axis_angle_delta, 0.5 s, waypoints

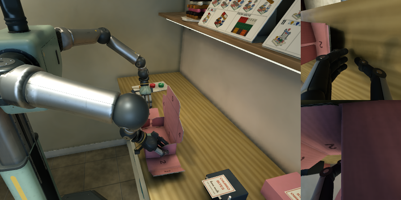R 574 -106 36, 76 1 -65, -2 100 -1, 0, tips 0 -8 144, 23 8 147, 0 7 146, -23 7 146. L 554 315 31, 0 -45 -89, -2 89 -45, 16, tips 0 18 145, 23 -16 146, 0 -16 146, -23 -16 146. Base. Camera 362 -772 730, 17 85 -50, 98 -20 0

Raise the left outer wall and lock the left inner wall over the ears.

right position: 0.0 -0.1 -1.3; rotation: -0.19 -0.98 0.06 2.7; thumb: 0.0 1.1 -0.5; index: 0.0 -0.7 -0.3; middle: 0.0 -0.7 -0.3; ring: 0.0 -0.5 -0.2
left position: 0.4 -3.7 -0.3; rotation: -1.00 0.01 0.00 3.9; gripper: 3.7; thumb: 0.0 1.1 0.0; index: 0.0 -1.1 0.0; middle: 0.0 -1.1 0.0; ring: 0.0 -1.1 0.0
base: 0.0 0.0 0.0
